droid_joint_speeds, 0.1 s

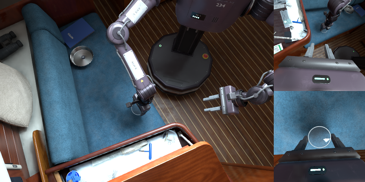R joints 80 30 -113 78 -61 -16 4, 541 -210 566, 16 -15 -98, -70 -71 0, 81. L joints 101 58 -91 108 -54 22 -104, 518 95 888, 17 -65 -74, -97 -26 0, 36. Torso joints 539. Camera 795 -142 1760, -28 -8 -96, -26 97 -1

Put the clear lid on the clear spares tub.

[0.23, 0.10, 0.06, 0.19, -0.10, 0.16, -0.29, 0.32, 0.00, 0.01, 0.00, 0.01, 0.00, 0.00, 0.00, 0.67, 0.001]
